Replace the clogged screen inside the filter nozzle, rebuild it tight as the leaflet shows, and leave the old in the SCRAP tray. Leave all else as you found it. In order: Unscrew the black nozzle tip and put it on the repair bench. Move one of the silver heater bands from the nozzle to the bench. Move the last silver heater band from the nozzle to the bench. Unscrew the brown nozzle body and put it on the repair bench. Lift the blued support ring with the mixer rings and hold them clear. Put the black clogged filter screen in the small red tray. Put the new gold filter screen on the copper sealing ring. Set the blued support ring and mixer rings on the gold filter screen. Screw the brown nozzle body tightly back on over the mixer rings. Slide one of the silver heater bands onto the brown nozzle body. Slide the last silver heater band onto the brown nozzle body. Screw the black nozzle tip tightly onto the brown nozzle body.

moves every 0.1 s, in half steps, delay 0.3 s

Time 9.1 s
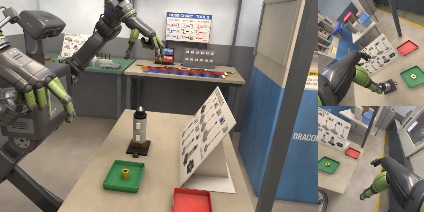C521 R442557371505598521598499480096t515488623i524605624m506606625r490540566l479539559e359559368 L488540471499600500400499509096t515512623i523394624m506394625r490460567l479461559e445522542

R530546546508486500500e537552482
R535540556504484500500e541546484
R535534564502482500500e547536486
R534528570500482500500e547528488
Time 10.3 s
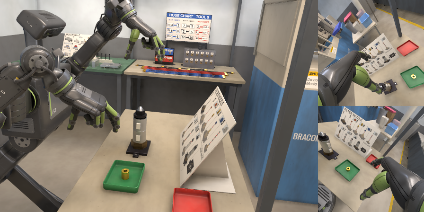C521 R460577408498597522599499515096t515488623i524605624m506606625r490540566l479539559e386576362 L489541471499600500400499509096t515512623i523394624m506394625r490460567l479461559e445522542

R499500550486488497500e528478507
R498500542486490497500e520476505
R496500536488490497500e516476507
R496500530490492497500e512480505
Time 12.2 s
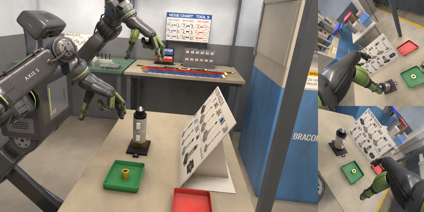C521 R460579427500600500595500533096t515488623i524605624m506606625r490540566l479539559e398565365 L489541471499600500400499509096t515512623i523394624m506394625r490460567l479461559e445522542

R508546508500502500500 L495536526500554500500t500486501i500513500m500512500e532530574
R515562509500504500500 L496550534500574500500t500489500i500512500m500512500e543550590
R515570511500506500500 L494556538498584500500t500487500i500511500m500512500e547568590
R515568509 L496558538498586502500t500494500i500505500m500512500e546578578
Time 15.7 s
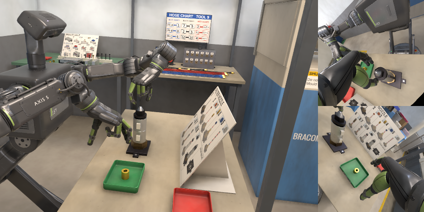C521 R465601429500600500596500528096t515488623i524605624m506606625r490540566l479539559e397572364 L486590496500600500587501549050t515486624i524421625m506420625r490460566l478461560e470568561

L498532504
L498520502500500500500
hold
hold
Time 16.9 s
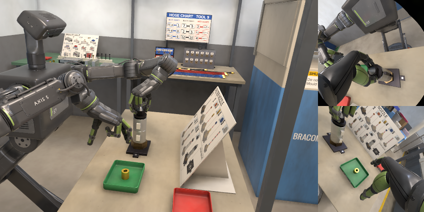C521 R465601429500600500596500528096t515488623i524605624m506606625r490540566l479539559e397572364 L486600496500600500591500542031t515476625i524431626m506430626r490460566l478461560e470572561

L500500504500414498500t504461483i498520493m499518492e480502585
L498498504498394498500t505463484r500500497l501499497
L496498502498390500500t509463484i496522493m499519493r500500497
L496496500498390500500t515464485l501499498e462480584
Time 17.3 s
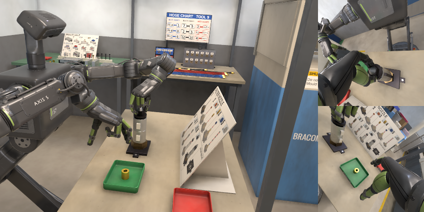C521 R466601429500600500596500528096t515488623i524605624m506606625r490540566l479539559e397572364 L486600496500600501573499568026t511473623i525432625m506432624r490460563l479461557e469573570

L498496500498390500500t520465485m499519493r500500497l500500498
L500496502498396498500t523464484l500500498e461444552
L498498502498402498500
L494498500500408500500i495521492m500515493r500499497l500499498
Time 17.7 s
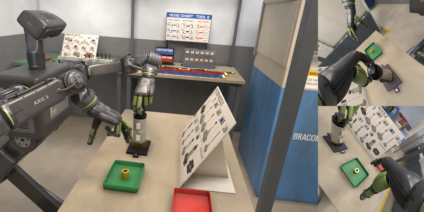C521 R465601430500600500596500528096t515488623i524605624m506606625r490540566l479539559e397571364 L486600497500600501502499600023t503472622i526435625m506433624r490460561l479460555e461569587

L492500498500408502500
L492500496500406500500i495524491l500499498
L494500494500402500500e505442450
L496500494500398500500r500499499l500499499
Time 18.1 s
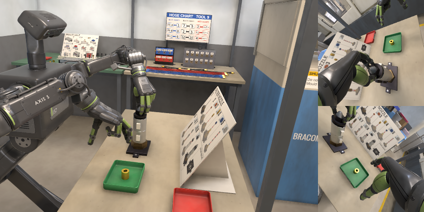C521 R466601430500600500596500528096t515488623i524605624m506606625r490540566l479539559e397572364 L486600497500600500437500578025t514473624i525431626m505435624r490459557l478459552e456557591

L498500494502394500500
L498500494502390500500e511442393
L500500494502390500500t510462483i496525491m501513494r499498499e504444388
L502500494502390500500
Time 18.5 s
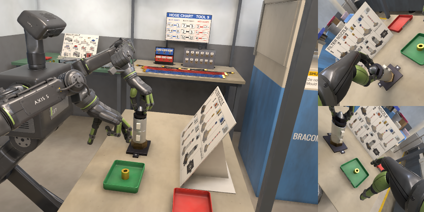C521 R465601430500600500596500528096t515488623i524605624m506606625r490540566l479539559e397572364 L486600498499600499401500515025t515473624i524431626m505435624r490458556l478458551e458546578

L504500496502388500500e504480394
L506500496502390500500e491474396
L506502498502390500500e477466401
L508502500502388498500e471470407
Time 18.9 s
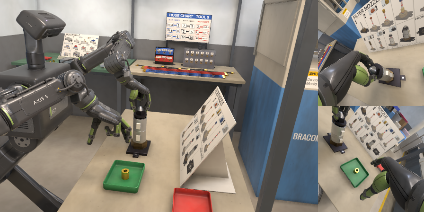C521 R465601430500600500596500528096t515488623i524605624m506606625r490540566l479539559e397571364 L485600497499600499421499439025t515473624i523431626m505435624r490457555l478458551e459538557

L508500500500388498500e492504428
L508500502500400498500e522540461
L510500503500440500500e525540485
L508500506500478502500t508463483
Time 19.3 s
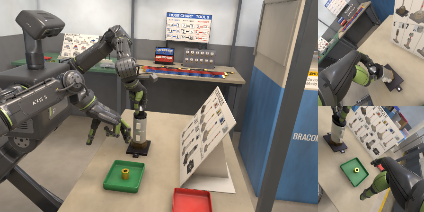C521 R464601429501600500596500528096t515488623i524605624m506606625r490540566l479539559e397572364 L484600496500600500489500401025t516473624i523431626m505435624r489457555l478458551e455533539

L508500506
hold
Lt506472490i498518494m501509496
Lt502492498i499505499m500503499
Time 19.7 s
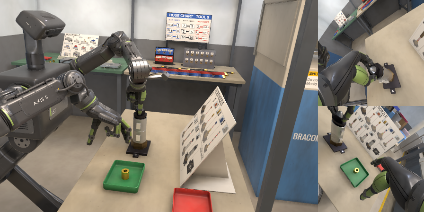C521 R465601429500600500596500528096t515488623i524605624m506606625r490540566l479539559e397571364 L485600496499600499516500401025t515473624i523431626m505435624r489457555l478458551e458538537

L506500506t500501500i500499500m500499500
Lt501503500i500497500m500497500
L504500504502502500500t501505500i500495500m500494500
Lt502511500i500490500m501487500r500501502l500501501
L498498502500512500500t502510500i500494500m502487500r500502506l501502505e494490496
L496498502500552500500t501506500r500502504l501502504e470456502
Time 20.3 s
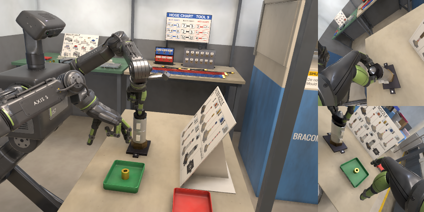C521 R465601430500600500596500528096t515488623i524605624m506606625r490540566l479539559e397571364 L485600496500600500516500401032t514477624i523429626m504432625r489457555l478458551e458538537

L494496502500592500500t500500501m501499500r500502506l501501506e461442518
L494496502500610500500t499498500m500503500r500501505
L496498504500612502500r500501505l500501504
L500498504500612500500r500500502l500500502
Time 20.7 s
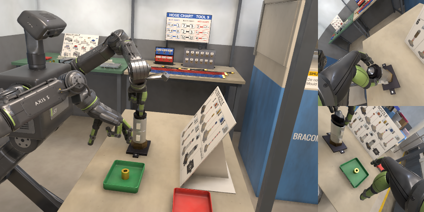C521 R466601429500600500596500528096t515488623i524605624m506606625r490540566l479539559e397571364 L486600496500600500490500401052t516487624i523421626m506419625r490459560l478460555e453531539

L500498502500612500500r500500501
L498498502500612500500
L496498502500612500500r500500501l501500500e500528608
L496498502500612500500
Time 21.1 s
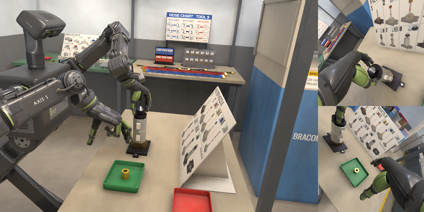C521 R465601430500600500596500528096t515488623i524605624m506606625r490540566l479539559e397571364 L486600496500600500420500441048t515485624i523422626m506422625r490460565l478461559e452529556

L496498502500610500500e497552604
L498498502498604500500
L500498502498598500500
L500498502498592500500e503558552
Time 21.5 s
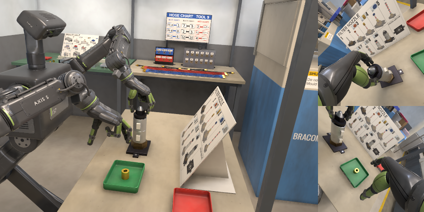C521 R465601429500600500596500528096t515488623i524605624m506606625r490540566l479539559e397572364 L485600496500600501402500520048t515484624i523422626m506422625r490460566l479461559e452537579

L500498502498588502500e512564535
L500496500500588502500e531590516
L500498500500590500500e544612496
L500500502500596500500e543600476
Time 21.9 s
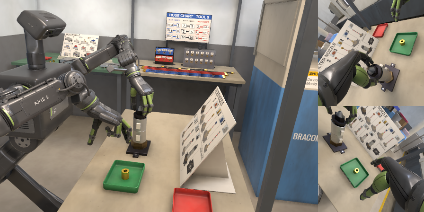C521 R465601430500600500596500528096t515488623i524605624m506606625r490540566l479539559e397572364 L485600497501600500439500579048t515484624i523422626m506422625r490460566l479461559e453550591

L500500504500604500500
L498498502500610500500
L496498500500612500500
L498498500500610500500e535498404
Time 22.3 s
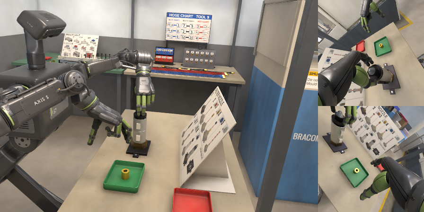C521 R465601430500600500596500528096t515488623i524605624m506606625r490540566l479539559e397572364 L486600497500600500503500600048t515484624i523422626m506422625r490460566l479461559e462570586

L498498500502576500500
L498496500502532500500
hold
hold
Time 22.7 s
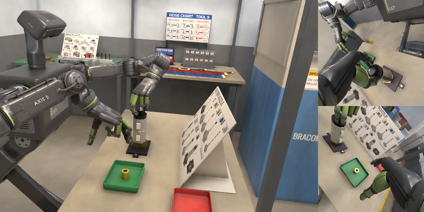C521 R465601429500600500596500528096t515488623i524605624m506606625r490540566l479539559e397571364 L486600496500600499573501569048t515484624i523422626m506422625r490460566l479461559e469572570

hold
L498500502
Lt500491500i500510499m500509500
Lt500488500i500513499m500511500
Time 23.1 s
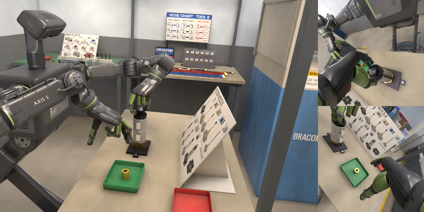C521 R465601430500600500596500528096t515488623i524605624m506606625r490540566l479539559e397571364 L486600497499600500577501563048t515484624i523422626m506422625r490460566l479461559e469572569

Lt500489500i500513499m500511500
Lt500501500i500504500m500504500
L498498502500482498500t501496499i500501500m500501499
L498498502500438498500t502480495i499508498m500508497r500500498l500500498e483490555
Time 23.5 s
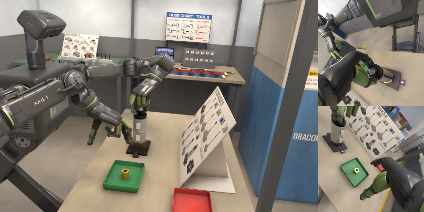C521 R465601429500600500596500528096t515488623i524605624m506606625r490540566l479539559e397571364 L486600496500600500577500564032t515478624i524431625m506430625r490460566l479461559e469572569

L498498504500402500500t504465488i498515495m500514494r500500497
L496498504498388500500t506461484i497519493m500516493l501500497
L494496502498390500500t507461484i497521493m500518493r500500497e460470574
L494496500498396500500t508462484r500500497l501499498e459448556
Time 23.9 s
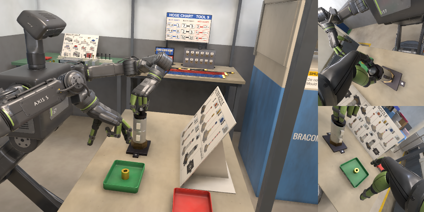C521 R465602429500600500596500528096t515488623i524605624m506606625r490540566l479539559e397572364 L486600496500600501555499583029t513476624i524432625m506433624r490460565l479461559e466570579

L494498500498402500500t509462484m499519492l500500498
L494498500498406500500t510464485m499518492r500500497l500500498
L494498500500408500500t510466487i496519494m499517493l500500498e482440495
L496498500500408500500t510469489i496518494m499515494r500499497l500499498
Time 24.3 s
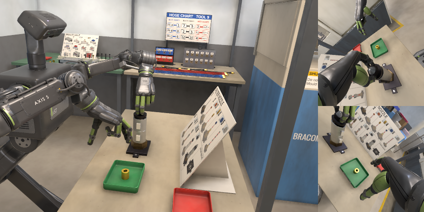C521 R465601430500600500596500528096t515488623i524605624m506606625r490540566l479539559e397572364 L486600497500600501480499598027t511474624i525433625m507433625r490460562l479460556e458561591

L496500498500404500500t509471490i497517495l500499498
L496500498500400500500t508472491m500513495r500499498l500499498e505438436
L496500498500394500500t507473491i498517495r500499498
L496500498502390500500i497516495m500512496l500499499
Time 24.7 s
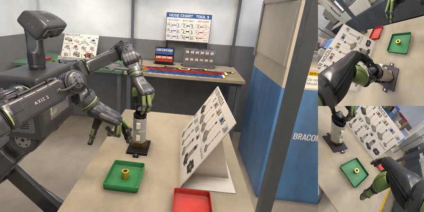C521 R465601430500600500596500528096t515488623i524605624m506606625r490540566l479539559e397572364 L486600497500600500423500564027t513475624i524432626m505433624r490460559l479460553e455549587

L498500498502386500500t507474491r500499499l500499499e506448386
L498500498502386498500t507473491r500498499e498452382
L500500498502386498500t507470490i498518494m500512495
L500500500500384500500t507468489i498519494m501513495e503492398
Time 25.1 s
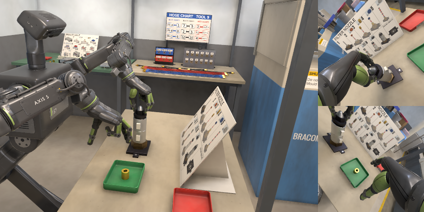C521 R465601430500600500596500528096t515488623i524605624m506606625r490540566l479539559e397572364 L486600497499600499400499491027t514475624i524432626m505434624r490459556l478459551e457538568

L500500500500384500500t507468488e491488402
L502500500502386500500e481482407
L502500500500386500500
L502498500500396498500e522540459
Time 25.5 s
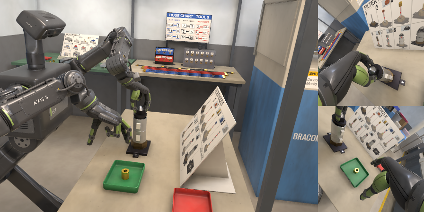C521 R465601429500600500596500528096t515488623i524605624m506606625r490540566l479539559e397572364 L485599497500600499440499420027t515475624i524432625m506434625r490457556l478458551e456533547

L504500502500436500500t507469489
hold
L502500504500496498500
Lt507471490i497517494
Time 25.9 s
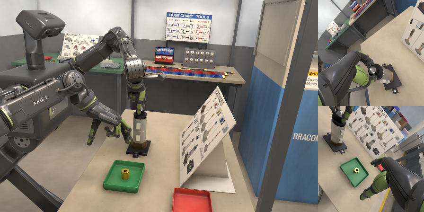C521 R465601429500600500596500528096t515488623i524605624m506606625r490540566l479539559e397572364 L485599496500600500512500401027t515475624i525432626m506434625r490457556l478458551e457537537

hold
Lt505480495i497512497m500509497
Lt501494499i499503499m500503499
Lt500501500i500499500m500499500
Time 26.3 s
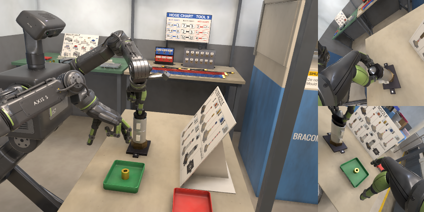C521 R465601429500600500596500528096t515488623i524605624m506606625r490540566l479539559e397571364 L485599496500600500516500401028t515476624i524432626m506434625r490457556l478458551e458537537

L502500502500502500500t500503500i501496500m500496500
L502500502500512500500t501504500i501495500m500494500
L500500502500552500500t501509500i500490500m500489500r500501502l500501501e478466503
L498498502500592500500t501507500i499493500m500489500r500502506l501502505e459440516
L494496504502610500500t500504500m500493500r500502505l500502504
L494496504502612500500m500499500r500503505l501502506
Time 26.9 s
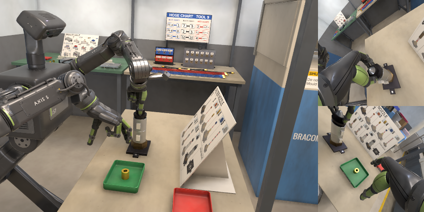C521 R465601429500600500596500528096t515488623i524605624m506606625r490540566l479539559e397571364 L486600496500600499508499400037t514480624i525428625m506428625r490457556l478458551e456535538

L498498502500612500500t500499500m500502500r500502503
L500498502498612500500r500501503l501500504
L498498502498612500500l500500502
L498498502500612500500r500500502e500528608
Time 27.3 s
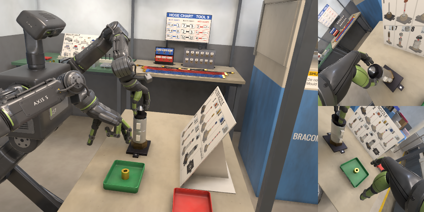C521 R465601429500600500596500528096t515488623i524605624m506606625r490540566l479539559e397571364 L485600496500600500434500425049t515485624i524422626m506420625r490460562l478461557e452528551

L496498502500612500500r500499501
L496498502500610500500r500499501e497552604
L498498502498604500500
L500498502498598500500r500500501
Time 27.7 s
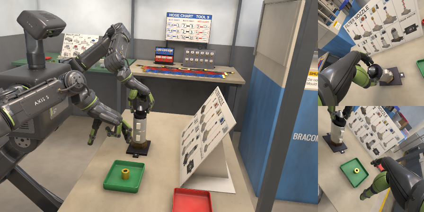C521 R465601430500600500596500528096t515488623i524605624m506606625r490540566l479539559e397572364 L486600496500600500400500499048t515485624i524422626m506422625r490461565l479461559e452534573

L500498502498592502500
L500498502500588502500
L500498500500588500500e529588519
L500498500498592500500e542608498
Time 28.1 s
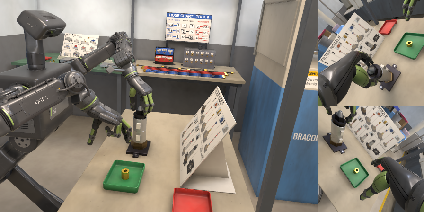C521 R465601430500600500596500528096t515488623i524605624m506606625r490540566l479539559e397572364 L485600496501600500427500568048t515485624i524422626m506422625r490460566l479461559e453547589

L500500504500596502500
L500498502500604500500
L498496500500610500500
L496498500500612500500
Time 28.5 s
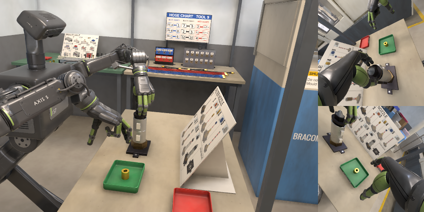C521 R465601429500600500596500528096t515488623i524605624m506606625r490540566l479539559e397572364 L485600496500600500484500599048t515485624i524422626m506422625r490460566l479461559e460565589

L498500500500610500500
L498500500500576500500e522498429
L498498502500532500500
L498496504502508498500
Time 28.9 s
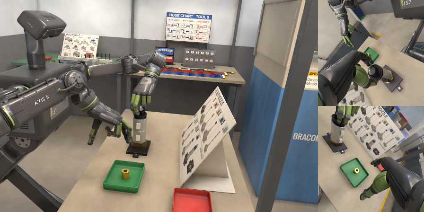C521 R465601430500600500596500528096t515488623i524605624m506606625r490540566l479539559e397572364 L485600497500600500560500580048t515485624i524422626m506422625r490460566l479461559e468572573

hold
L498498502
L498500502500498500500t500497500i500504500m500503500
Lt500488500i500512500m500512500
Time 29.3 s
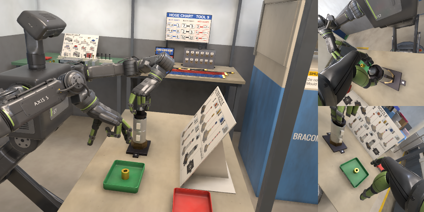C521 R465601430500600500596500528096t515488623i524605624m506606625r490540566l479539559e397572364 L485599496500600500578500563048t515485624i524422626m506422625r490460566l479461559e469571569

Li500512500
L498498502500498500500t500489500i500506500m500511500
L498498502500496500500t501499500i500502500m500501500
L498498502500462498500t502487497i499507498m500505498r500499499l500500499
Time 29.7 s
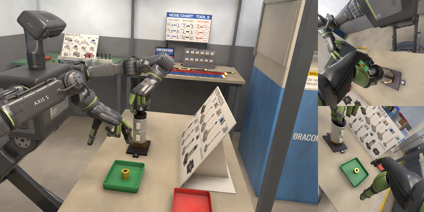C521 R465601429500600500596500528096t515488623i524605624m506606625r490540566l479539559e397572364 L485600496500600500577500563036t515479625i524429626m506429625r490460566l479461559e469571569

L496498502500418498500t503472491i498514496m500512495r500500497l501500498
L496498504500392500500t506458483i497520493m499518492l501500497e465486590
L496498504498388500500t506460483i497520493r500500497
L494498502498392500500t507460483i497522492m499519492r500500497l501500497e459460566
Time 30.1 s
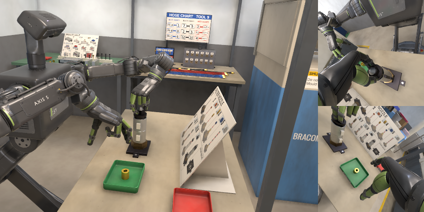C521 R465601429500600500596500528096t515488623i524605624m506606625r490540566l479539559e397572364 L486600496501600501563499577030t514478625i524433626m506433625r490460565l478461559e466571576

L494498500498400500500e462448546
L496498500498406500500t508463485r500500497l500499498
L496498500500408500500t509467488i496519494m501516494r499500497l500500498
L496498500500408500500t509471490i496517495m501514495l500500498e485440487
